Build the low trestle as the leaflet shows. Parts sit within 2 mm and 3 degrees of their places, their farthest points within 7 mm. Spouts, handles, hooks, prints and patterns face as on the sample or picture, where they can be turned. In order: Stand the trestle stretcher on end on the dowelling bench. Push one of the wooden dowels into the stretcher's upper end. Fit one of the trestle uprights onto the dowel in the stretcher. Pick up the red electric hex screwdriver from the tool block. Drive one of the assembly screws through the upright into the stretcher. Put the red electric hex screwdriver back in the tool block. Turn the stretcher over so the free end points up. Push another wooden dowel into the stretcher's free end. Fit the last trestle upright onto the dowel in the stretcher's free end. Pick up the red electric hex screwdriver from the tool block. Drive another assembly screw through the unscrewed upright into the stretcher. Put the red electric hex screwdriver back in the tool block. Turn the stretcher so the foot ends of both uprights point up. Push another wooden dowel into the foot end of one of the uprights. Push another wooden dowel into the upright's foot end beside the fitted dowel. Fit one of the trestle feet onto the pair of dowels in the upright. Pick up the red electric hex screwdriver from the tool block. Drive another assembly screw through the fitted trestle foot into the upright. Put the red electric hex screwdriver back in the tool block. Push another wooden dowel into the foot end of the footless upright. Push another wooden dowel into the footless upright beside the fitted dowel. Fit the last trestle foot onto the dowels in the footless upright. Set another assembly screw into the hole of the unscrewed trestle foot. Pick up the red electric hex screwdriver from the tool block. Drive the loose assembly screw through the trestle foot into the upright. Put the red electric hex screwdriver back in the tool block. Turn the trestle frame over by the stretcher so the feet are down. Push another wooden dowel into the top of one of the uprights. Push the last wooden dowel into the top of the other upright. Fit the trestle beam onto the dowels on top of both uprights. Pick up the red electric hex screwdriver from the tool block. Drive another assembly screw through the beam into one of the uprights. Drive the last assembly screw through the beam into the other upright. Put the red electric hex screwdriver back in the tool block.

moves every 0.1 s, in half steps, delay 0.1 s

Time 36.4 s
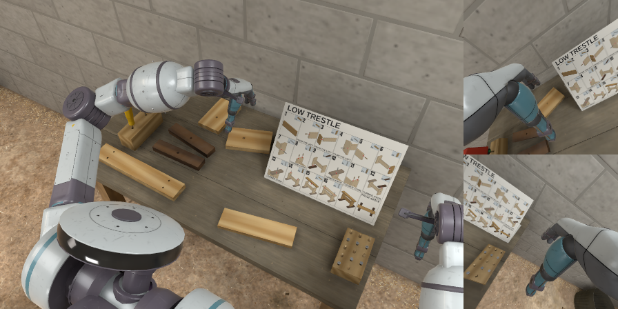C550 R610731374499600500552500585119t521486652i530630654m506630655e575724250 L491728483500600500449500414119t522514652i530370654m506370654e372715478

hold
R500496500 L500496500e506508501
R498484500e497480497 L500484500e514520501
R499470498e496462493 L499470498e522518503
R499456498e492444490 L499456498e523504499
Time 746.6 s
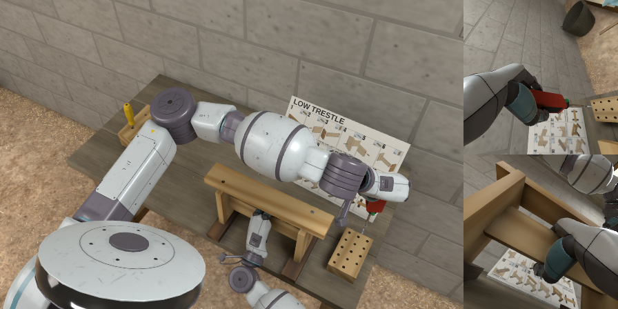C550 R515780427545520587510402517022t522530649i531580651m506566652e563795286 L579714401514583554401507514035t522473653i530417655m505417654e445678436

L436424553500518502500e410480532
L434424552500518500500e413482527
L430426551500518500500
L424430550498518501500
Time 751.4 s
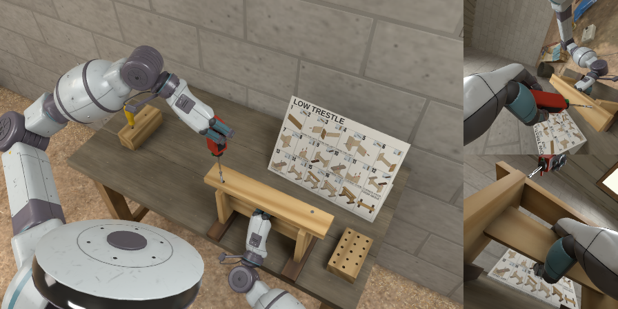C550 R515780427545520587510402517022t522530649i530579650m506565651e563794286 L477693430544584531434507575035t521473653i530417655m505417655e340699435

L500510500
hold
hold
hold
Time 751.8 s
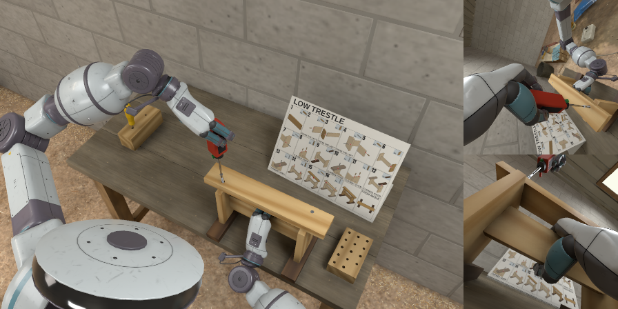C550 R515780427545520587510402517022t522530649i530579650m506565651e563794286 L477695430544584531434507575035t521473653i530417655m505417655e340700435

L500508500t504460487i499526491m501513495
L500518500t504458485i499527490m501514494
L498522500i499528490
L499518498t505457485
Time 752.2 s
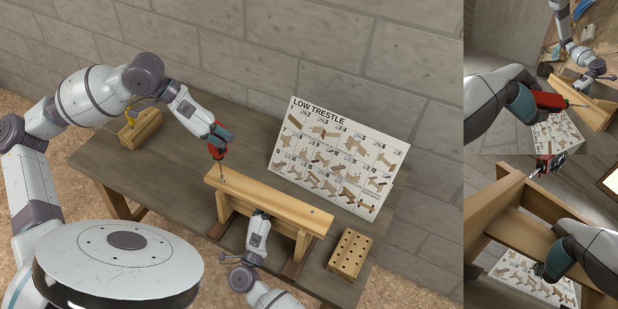C550 R515780427545520587510402517022t522530649i530579650m506565651e563794286 L477698430544584531434507575034t521472653i529417655m505418654e338701435

L500510498
L500506498
hold
L500508500
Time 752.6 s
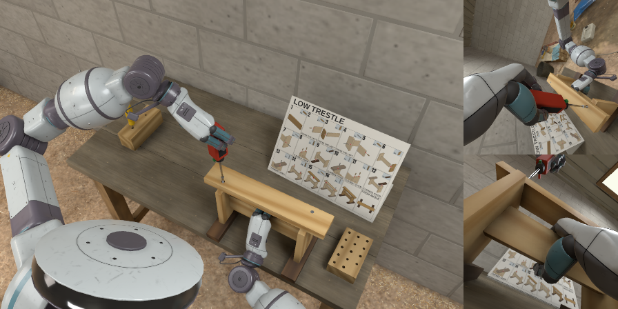C550 R515780427545520587510402517022t522530649i530579650m506565651e563794286 L477699430544584531434507574034t520472653i528417655m505418654e338702434

hold
hold
Rt503541487i499487498 L502510500
hold
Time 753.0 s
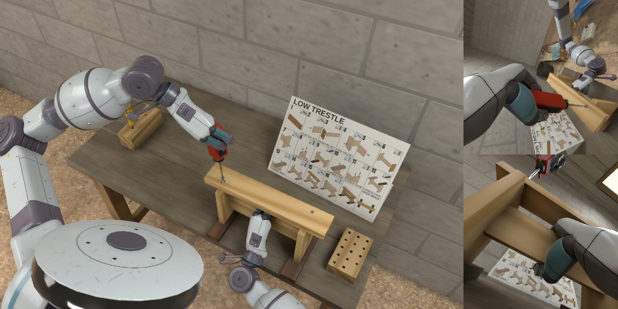C550 R515780427545520587510402517022t522530649i530580651m506565651e563794286 L477699430544584532433507574034t520472653i528417655m505418654e338702434

Le496496499
Ri500484496 L501510502
hold
L502512500
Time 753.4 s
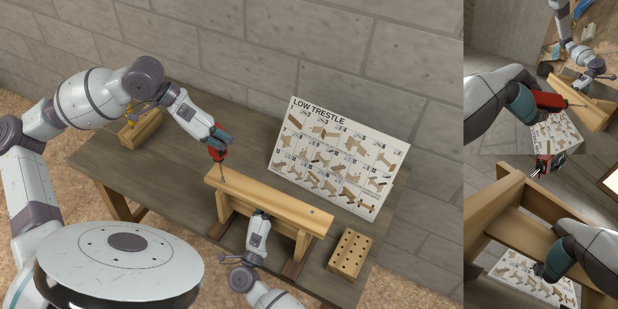C550 R515780427546520587510402517022t522530649i530580651m506565651e563795286 L477699430544584532433507574034t521472653i528417655m505418654e337701434

hold
L500512500
hold
L501512502
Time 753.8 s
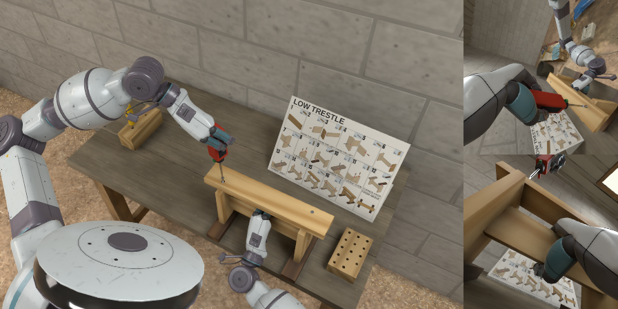C550 R515780427545520587510402517022t522530649i531580651m506565651e563795286 L476699430544584532433507574034t521472653i528417655m505418654e337701434

hold
L502512500
L502514500
hold
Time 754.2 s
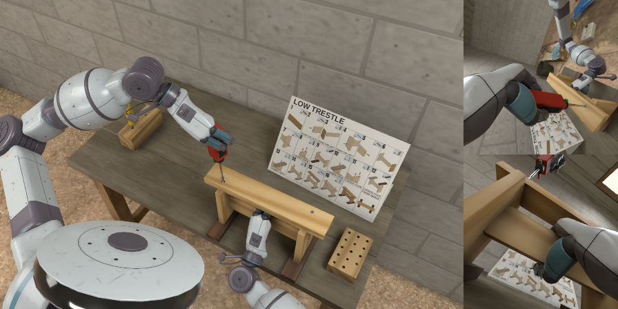C550 R515780427545520587510402517022t522530649i531580651m506565651e563795286 L477700430544584532433507574034t521472653i528417655m505418654e337701434

hold
Lt504458485i501528490
L500514500
hold
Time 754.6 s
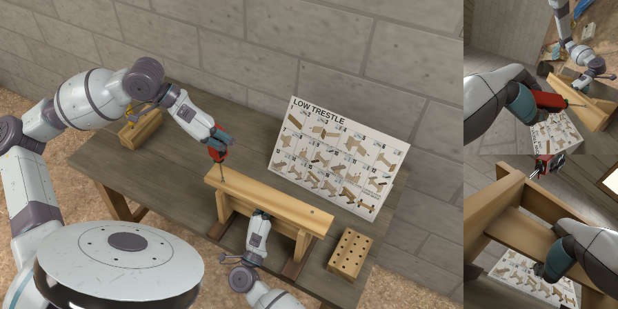C550 R515780427545520587510402517022t522530649i531580651m506565651e563795286 L477700430544584532433507574034t521472653i529417655m505418654e337701434

hold
L501514502
L501514502
hold
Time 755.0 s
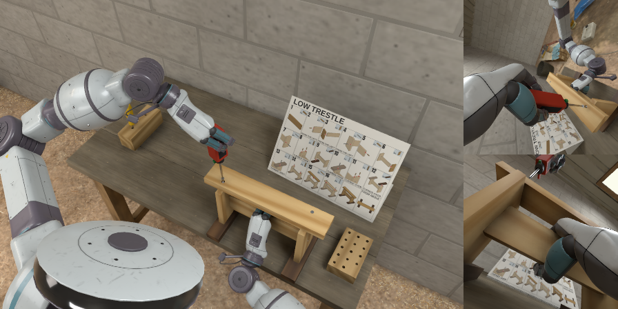C550 R515780427545520587510402517022t522530649i531580651m506565651e563795286 L476700430544584532433507574034t521472653i529417655m505418654e337701434

L501514502
L501516502
hold
hold
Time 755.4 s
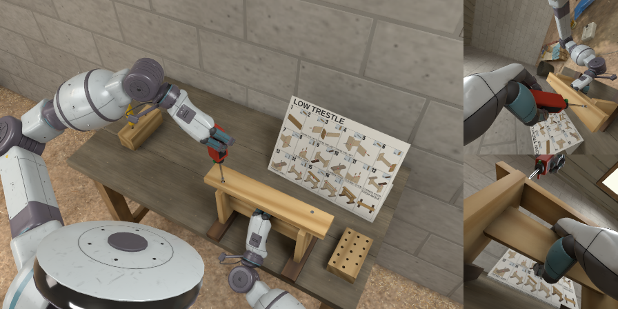C550 R515780427545520587510402517022t522530649i531580651m506565651e563795286 L476700430544584532433507574034t521472653i529417655m505418654e337701434

L501516502
hold
L502516500
hold
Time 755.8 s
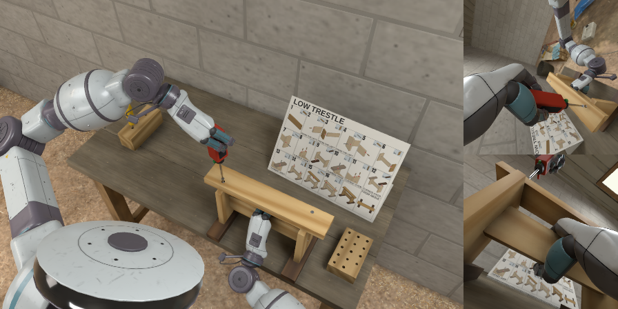C550 R515780427545520587510402517022t522530649i531580651m506565651e563795286 L477701430544584532433507574034t521472653i529417655m505418654e337701434

L500518502
hold
hold
L503518503
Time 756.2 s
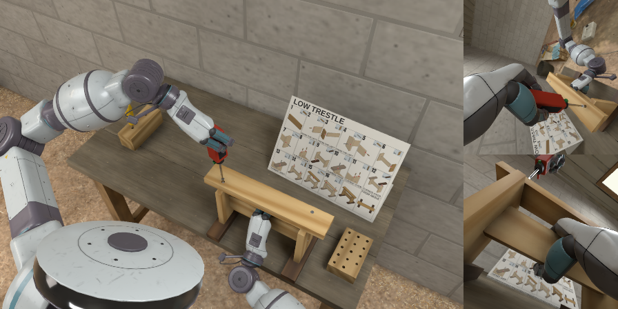C550 R515780427545520587510402517022t522530649i531580651m506565651e563795286 L476701430544584532433507574034t521472653i528416655m505417654e336702434

hold
L502518500
hold
hold
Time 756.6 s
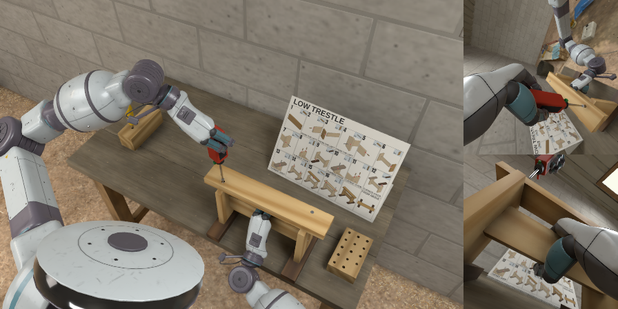C550 R515780427545520587510402517022t522530649i531580651m506565651e563795286 L476701430544584532433507574034t521471653i528416655m505417654e336702434

L501518502
hold
hold
L501518502
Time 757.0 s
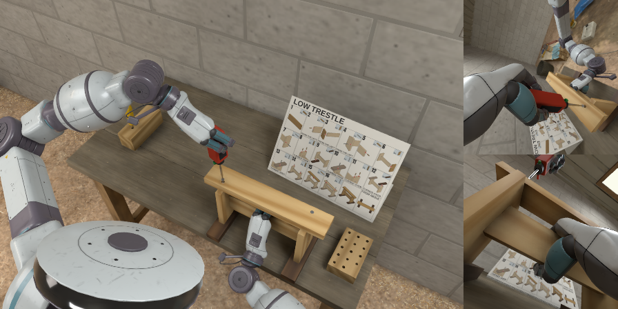C550 R515780427545520587510402517022t522530649i531580651m506565651e563795286 L476702430544584532433507574034t521471653i528416655m505417654e336702434

hold
L501520502
hold
hold
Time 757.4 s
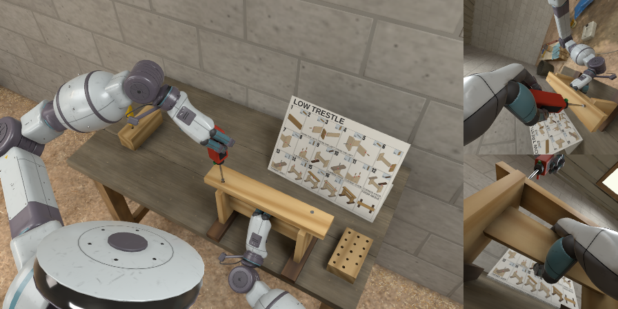C550 R515780427545520587510402517022t522530649i531580651m506565651e563795286 L476702430544584532433507574034t521471653i528416655m505417654e336702433

L501520502
hold
hold
L502522500
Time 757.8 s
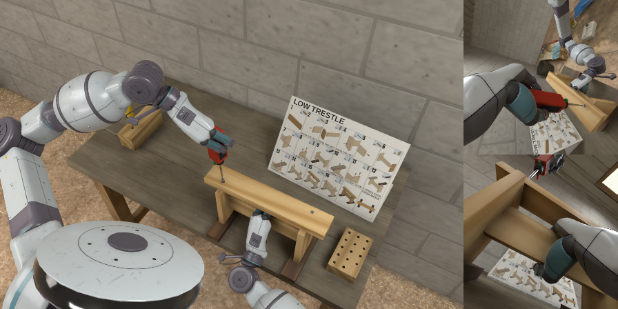C550 R515780427545520587510402517022t522530649i531580651m506565651e563795286 L476702430544584532433507574034t521471653i528416655m505417654e336702433

hold
L501522502
hold
L501522502
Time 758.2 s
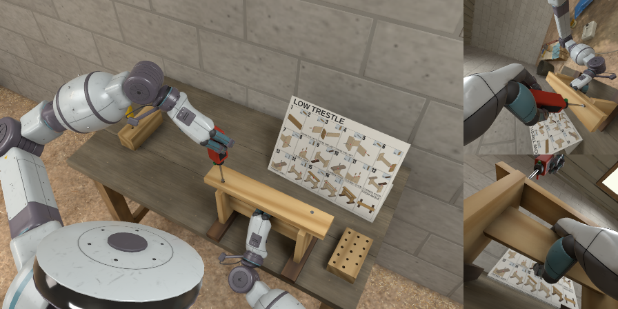C550 R515780427545520587510402517022t522530649i531580651m506565651e563795286 L476702430544584532432507573034t522471653i528416655m505417654e336702433

L501522502
hold
L503524503
hold
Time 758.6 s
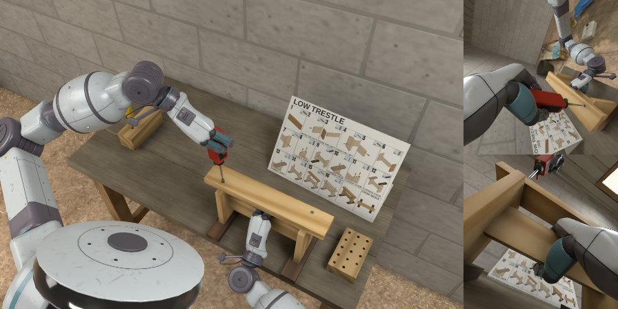C550 R515780427545520587510402517022t522530649i531580651m506565651e563795286 L476702430544584532432507573034t522471653i528416655m505417654e336702433

hold
hold
hold
hold
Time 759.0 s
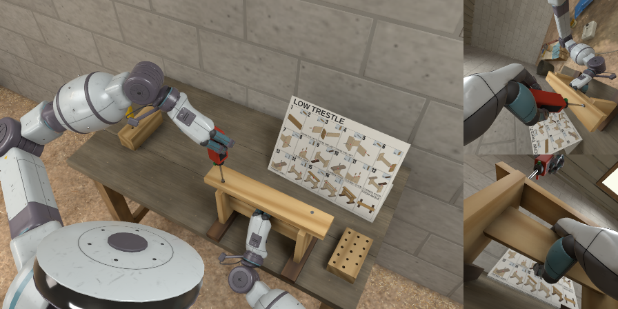C550 R515780427545520587510402517022t522530649i531580651m506565651e563795286 L476703430544584533432507573034t522471653i528415655m505417654e336702433

hold
hold
hold
hold
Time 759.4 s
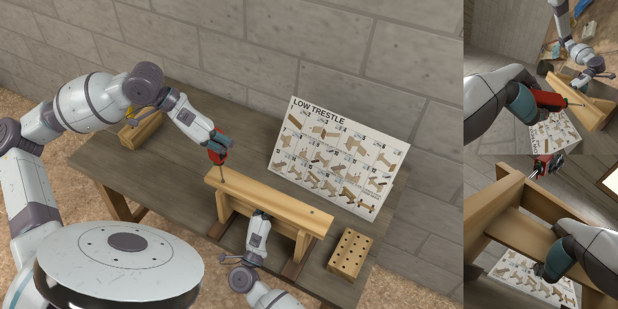C550 R515780427545520587510402517022t522530649i531580651m506565651e563795286 L476703430544584533432507573034t523471653i528415655m504417654e336702433

hold
hold
L502514500
L502510500
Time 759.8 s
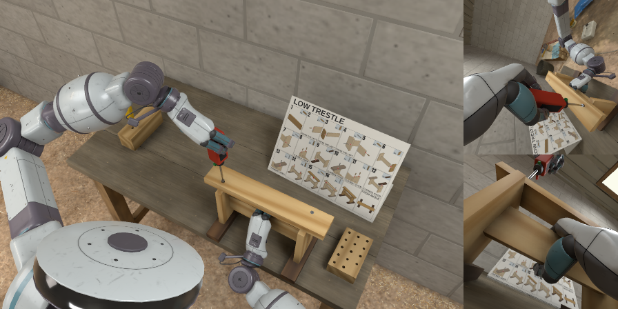C550 R515780427545520587510402517022t522530649i531580651m506565651e563795286 L476703430544584532433507574034t523470653i528415655m505417654e336702433

hold
Lt503459486
hold
Rt504541486
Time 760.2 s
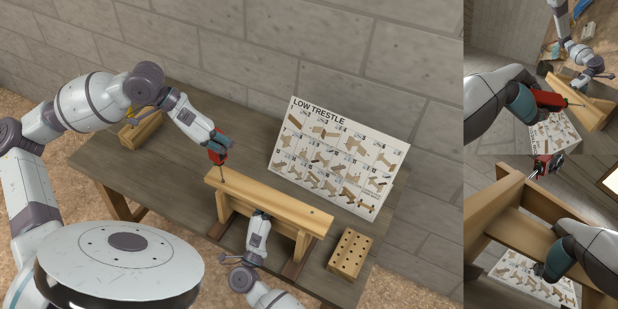C550 R515780427545520587510402517022t522530649i531580651m506565651e563795286 L476703430544584532433507574034t524470653i528415655m505417654e336702433

hold
hold
hold
hold
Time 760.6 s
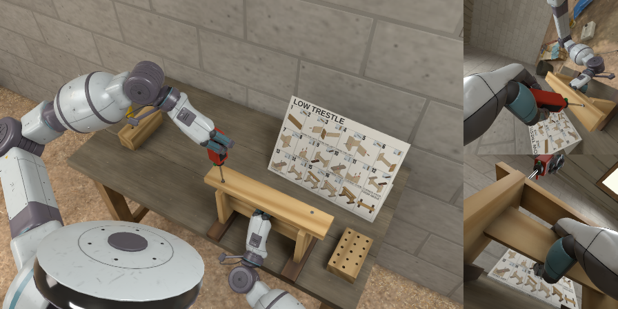C550 R515780427545520587510402517022t522530649i531580651m506565651e563795286 L476703430544584532433506574034t524470653i528415655m505417654e336702433

hold
hold
hold
hold
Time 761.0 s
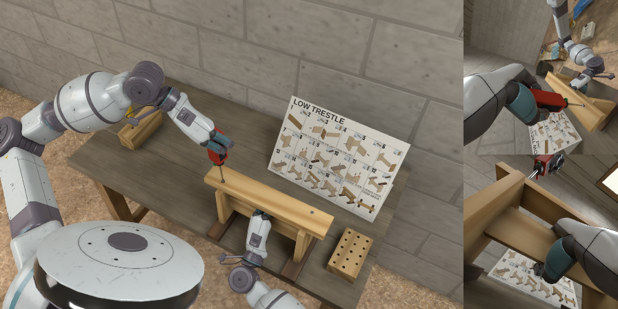C550 R515780427545520587510402517022t522530649i531580651m506565651e563795286 L476703430544584532433506574034t524470653i528415655m505417654e336702433

hold
hold
hold
hold
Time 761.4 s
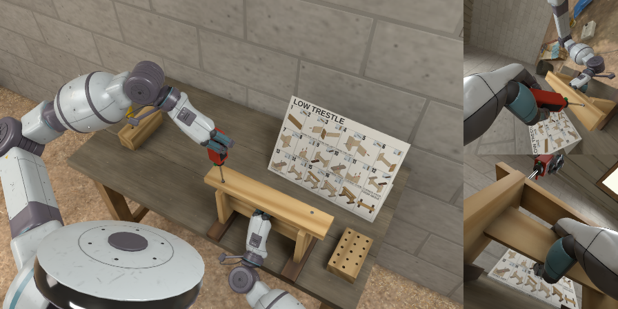C550 R515780427545520587510402517022t522530649i531580651m506565651e563795286 L476703430543584533432506573034t525470653i528415655m505417654e336702433

hold
hold
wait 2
L502512500t500460485
hold
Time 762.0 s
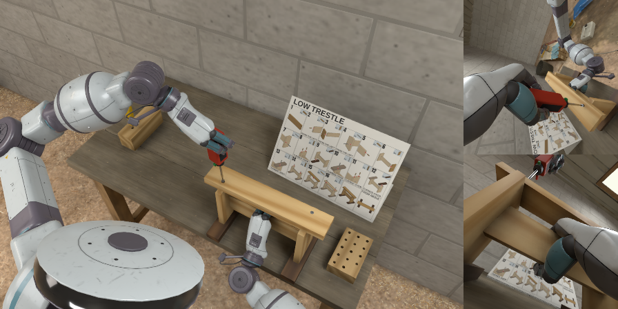C550 R515780427545520587510402517022t522530649i531580651m506565651e563795286 L476703430543584532433506574034t524470653i528415655m505417654e336702433

hold
hold
hold
hold
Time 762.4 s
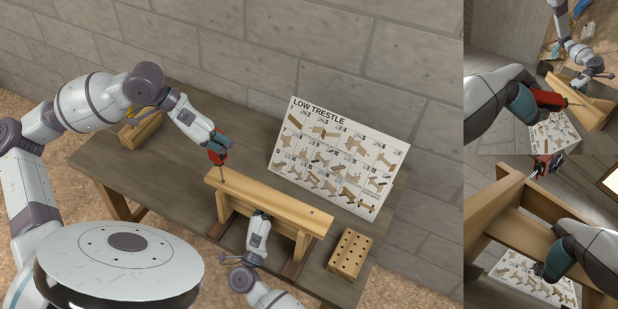C550 R515780427545520587510402517022t522530649i531580651m506565651e563795286 L476703430543584532433506574034t524470652i528415655m505417654e336702433

hold
hold
L502502500500502500500
L502496500500498500500
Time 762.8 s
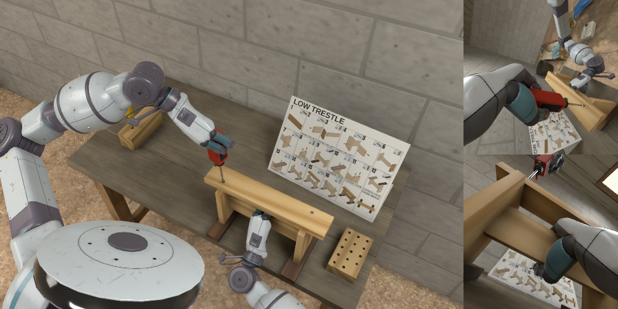C550 R515780427545520587510402517022t522530649i531580651m506565651e563795286 L476703430543584533432506573034t525470652i528414655m505417654e336702433

L502496499498494500500
L501496496498490500500
Rm500493498 L501496494500488498500t497461486
L501496496500486498500
